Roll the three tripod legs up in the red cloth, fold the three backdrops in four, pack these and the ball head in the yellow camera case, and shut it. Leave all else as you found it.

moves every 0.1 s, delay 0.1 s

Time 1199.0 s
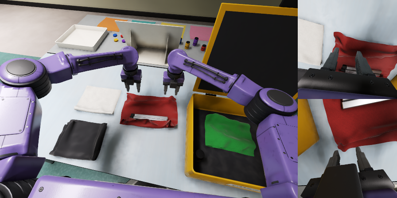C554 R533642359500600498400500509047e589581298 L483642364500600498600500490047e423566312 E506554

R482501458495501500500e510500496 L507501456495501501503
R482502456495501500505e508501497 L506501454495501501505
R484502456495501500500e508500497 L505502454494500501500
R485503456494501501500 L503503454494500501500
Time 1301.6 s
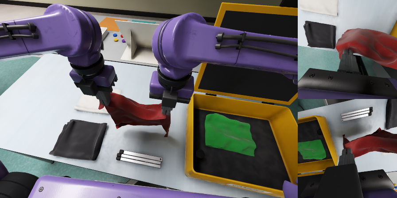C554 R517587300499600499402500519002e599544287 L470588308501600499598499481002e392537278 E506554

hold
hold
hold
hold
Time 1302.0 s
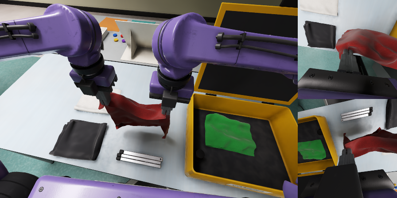C554 R517587300499600499402500519002e599544287 L470588308501600499598499481002e392537278 E506554

hold
hold
hold
hold
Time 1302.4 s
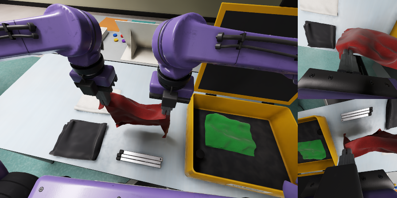C554 R517587300499600499402500519002e599544287 L470588308501600499598499481002e392537278 E506554

hold
hold
hold
hold
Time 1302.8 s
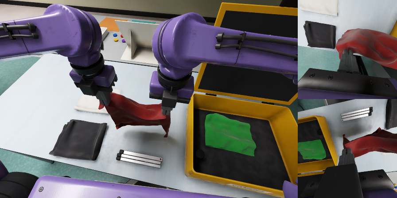C554 R517587300499600499402500519002e599544287 L470588308501600499598499481002e392537278 E506554

hold
hold
hold
hold
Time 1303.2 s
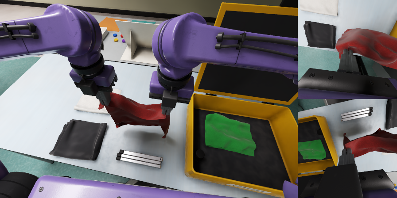C554 R517587300499600499402500519002e599544287 L470588308501600499598499481002e392537278 E506554

hold
hold
hold
hold
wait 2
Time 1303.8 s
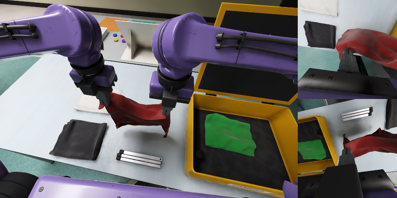C554 R517587300499600499402500519002e599544287 L470588308501600499598499481002e392537278 E506554

hold
hold
hold
hold
hold
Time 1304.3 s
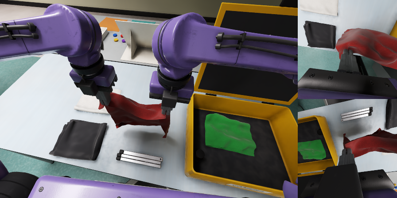C554 R517587300499600499402500519002e599544287 L470588308501600499598499481002e392537278 E506554

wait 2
R501502498 L502502498
R503504495 L503504495
R505509490 L506509491
R508514487 L508514487
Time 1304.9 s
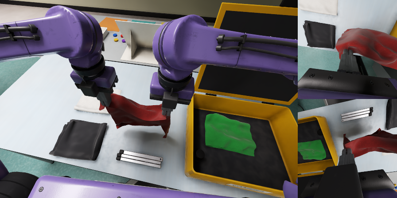C554 R517588299499600499402500519002e600544287 L471588308501600499598499481002e392537279 E506554

R510518484 L510518485
R510520484 L510520485
R509521486501500500500 L509520487e504503508
R507520490e508513501 L507520489501499501500e503504508
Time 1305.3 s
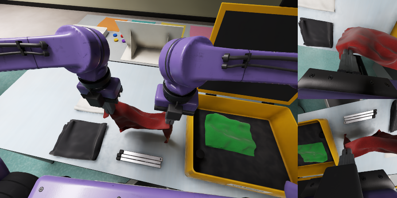C554 R520594294499600500402499519002e603546286 L474594303500600499598500481002e393537280 E506554

R504519494 L504519494
R502518497 L502518497
R500516502 L500516502500500500500
R498515506500500499500 L498515506
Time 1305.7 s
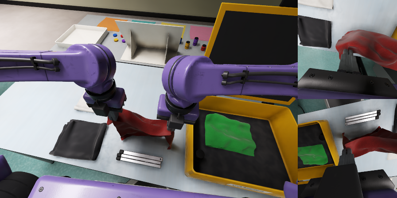C554 R521600292499600500402499519002e605550286 L475600301499600500598501482002e394538282 E506554

R497514510 L496514510
R496514513 L496514513
R496513514 L495513514
R495513515 L496513515
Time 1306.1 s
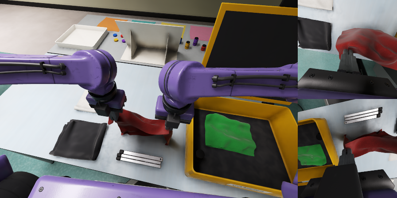C554 R521605295500600500402500519002e604553288 L474605304499600500598501482002e394541284 E506554

R495513516 L495513516
R495513518 L495513518
R496513520e495514507 L495513520
R497513521 L497513521
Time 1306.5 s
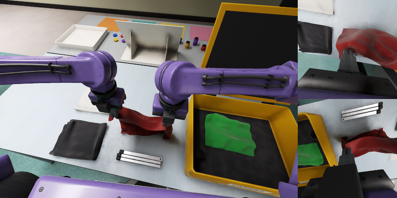C554 R519609301500600500402500519002e602556290 L473609310499600500598501482002e393543286 E506554

R499513521 L499513522
R501514522 L500514522
R502515522 L502515522
R503516523 L503516523
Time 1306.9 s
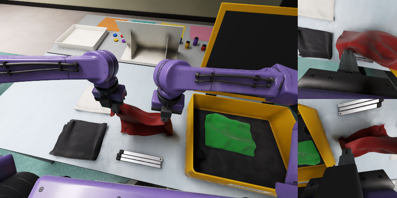C554 R519614308500600500402500519002e601560292 L472614317499600500598501482002e394545288 E506554

R503517523 L503517524
R504517525e500518503 L503517525
R504518525 L504517525
R504518525 L504518524e509512514
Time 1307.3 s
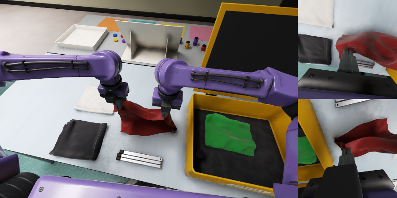C554 R520619316500600500402500519002e600564293 L473619325499600500598501482002e397547292 E506554

R504518524 L505518524
R505518524 L504518524
R505518524 L505518524
R505519524 L504518524
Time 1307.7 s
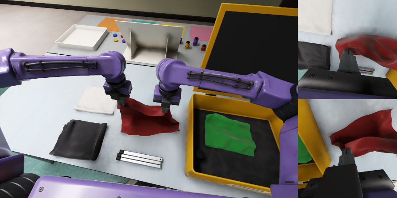C554 R521625323500600500402500519002e600570294 L475625331499600500598501482002e401551297 E506554

R505518523 L505519523
R505519523e497516501 L505519523
R504519523e495518502 L505519523
R504519522e495516502 L505519523
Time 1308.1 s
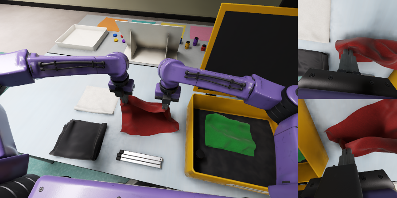C554 R523631331500600500402500519002e598574295 L476632340499600500598501482002e405554301 E506554

R505519522e496514501 L504518522
R505519521 L504519521
R505519521 L504519521
R504519520 L504520521
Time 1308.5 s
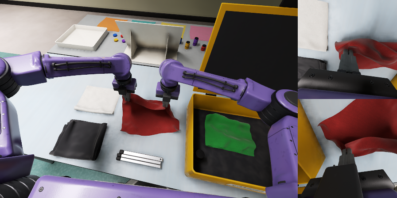C554 R524638339500600500402500519002e596579296 L478638347499600500598501482002e409557305 E506554

R504520520501500500500 L504520520501500499500
R504521520 L504520520
R504520520 L504520519
R504520518501500500500e493514501 L504520518501500500500e512516508
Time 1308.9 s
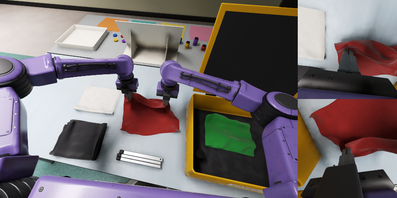C554 R525644345500600500402500519002e594582296 L479645354500600500598500482002e414561308 E506554

R504519517 L504520517502500500500
R503519515502500500500 L503519515
R503518513 L502518513
R503518512502500500500 L502517512502500499500
